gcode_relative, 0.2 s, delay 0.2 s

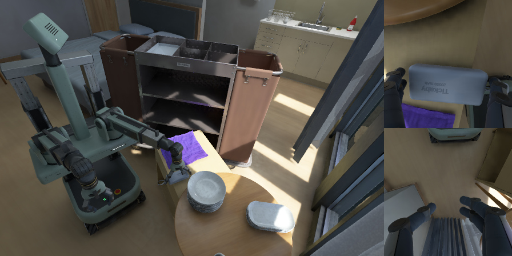R 561 -91 749, 10 2 -99, 0 100 1, 45, tips 0 -32 145, 12 30 147, -12 30 147. L 552 349 569, 7 1 -100, -19 -98 -2, 126, tips 0 86 140, 12 -85 141, -12 -86 141. Camera 1126 -104 1594, -56 52 -64, 65 76 6

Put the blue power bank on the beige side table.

T1 G91 G1 X0.0 Y0.0 Z0.0 A0.0 B0.0 C0.0 S44.5
T2 G91 G1 X-0.3 Y-0.8 Z12.1
